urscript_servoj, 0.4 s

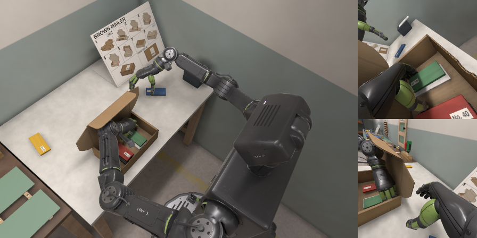R joints 52 36 -33 63 89 -72 -25, 591 -224 944, -17 41 -90, 80 59 12, 77, tips 15 1 125, 21 92 126, 4 92 125, -13 93 122, -28 94 107. L joints 61 8 -74 55 91 -55 -58, 537 -53 817, 6 -3 -100, 0 100 -3, 79, tips 15 1 124, 21 -93 126, 4 -93 125, -13 -94 121, -27 -92 108. Torso joints 452. Base. Camera 120 381 1883, 22 -52 -83, -82 -55 13
servoj([0.9028, 0.6259, -0.5703, 1.1009, 1.5594, -1.2618, -0.4305]) # right
rq_move(51) # right
set_thumb([0.015, 0.001, 0.125]) # right
set_index([0.021, 0.092, 0.126]) # right
set_middle([0.004, 0.092, 0.125]) # right
set_ring([-0.013, 0.093, 0.122]) # right
set_little([-0.028, 0.094, 0.107]) # right
servoj([1.0646, 0.1476, -1.2935, 0.9532, 1.5825, -0.9590, -1.0194]) # left
rq_move(45) # left
set_thumb([0.015, 0.001, 0.124]) # left
set_index([0.021, -0.093, 0.126]) # left
set_middle([0.004, -0.093, 0.125]) # left
set_ring([-0.013, -0.094, 0.121]) # left
set_little([-0.027, -0.092, 0.108]) # left
set_torso([0.452])
set_base([0.000, 0.000, 0.0000])

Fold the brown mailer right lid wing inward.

servoj([0.7252, 0.7405, -0.5598, 1.4203, 1.5261, -1.0978, -0.2958]) # right
set_little([-0.028, 0.094, 0.108]) # right
servoj([1.0478, 0.1447, -1.2895, 0.9280, 1.5909, -0.9516, -1.0522]) # left
rq_move(52) # left
set_thumb([0.015, -0.001, 0.124]) # left
set_little([-0.028, -0.094, 0.107]) # left
set_base([0.000, 0.000, 0.0001])
